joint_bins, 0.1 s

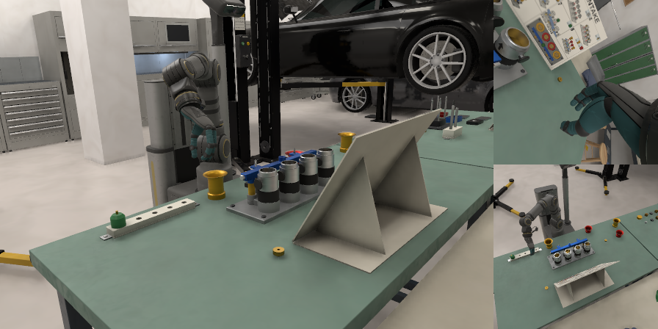R joints 64 0 12 94 27 55 -67, 379 -304 191, 1 -25 -97, 100 1 1, 33, tips 13 17 104, 18 62 106, 4 62 106. Torso joints 430. Base. Camera 1092 -856 419, -68 68 -28, 71 70 -4

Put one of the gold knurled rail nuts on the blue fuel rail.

127 130 129 127 126 125 132 104 128 127 128 128 128 128 128 129 128 128 128 128 128
